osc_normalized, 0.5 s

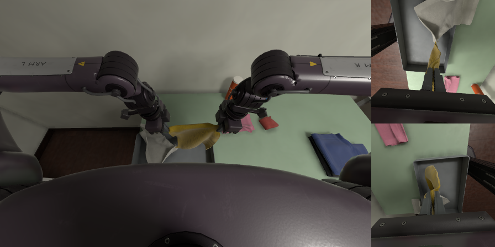R 343 -140 387, 0 14 -99, -100 -1 0, 5. L 342 82 387, 0 -21 -98, 100 1 0, 3. Base. Head 0 62. Camera 120 0 851, 47 0 -88, 0 -100 0

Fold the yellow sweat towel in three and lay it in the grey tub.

[0.102, 0.007, -0.010, -0.019, -0.044, -0.006, 0.99, 0.097, 0.011, -0.002, 0.019, -0.039, 0.008, 1.00, 0.000, 0.000, 0.000, 0.000, 0.000]
